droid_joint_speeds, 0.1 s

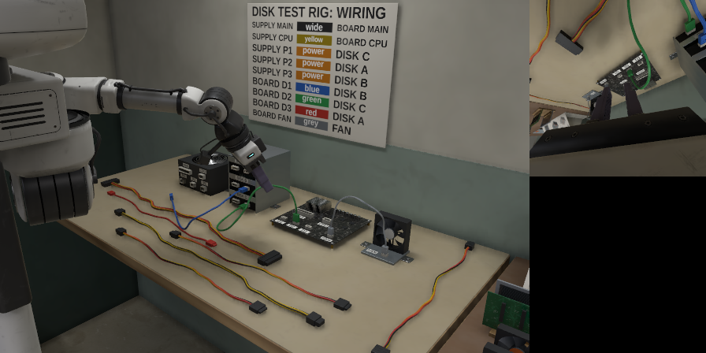R joints -75 102 87 125 -87 -59 -30, 727 31 151, 46 -20 -87, 41 91 1, 24. Torso joints 656. Base. Camera -4 -715 549, 66 67 -34, 71 -70 0

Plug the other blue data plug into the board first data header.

[-0.10, -0.03, -0.02, -0.63, -0.82, -0.57, 1.91, 0.78, -0.004, 0.000, 0.000, 0.00]
